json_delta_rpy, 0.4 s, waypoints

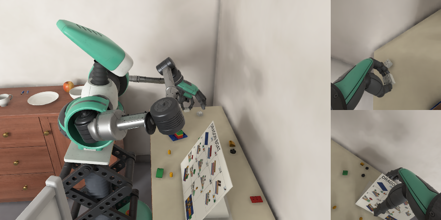R 428 41 1073, 0 0 -100, 100 0 0, 96, tips 15 -12 123, 21 106 124, 4 106 125, -13 107 122, -28 104 102. L 463 515 787, 0 0 -100, -97 -25 0, 26, tips 15 -26 124, 24 -66 125, 7 -66 126, -10 -43 56, -22 -42 51. Base. Camera 305 -1079 1700, 1 87 -50, 100 -2 -2

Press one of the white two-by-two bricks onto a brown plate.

{"right": {"position": {"x": -0.3, "y": -0.2, "z": -0.7}, "rotation": {"roll": 0.2, "pitch": -0.1, "yaw": 0.0}}, "left": {"position": {"x": -12.8, "y": -23.9, "z": 11.6}, "grip": 0.11, "thumb": {"thumb_x": 3.5, "thumb_y": -29.2, "thumb_z": -10.0}, "index": {"index_x": -2.1, "index_y": 15.7, "index_z": -4.9}, "middle": {"middle_x": -1.3, "middle_y": 15.9, "middle_z": -6.3}, "ring": {"ring_x": -0.2, "ring_y": -0.3, "ring_z": -0.2}, "little": {"little_x": 0.8, "little_y": 0.9, "little_z": 0.7}}, "base": {"forward": 0.1, "left": -0.1, "turn_left": 0.1}}
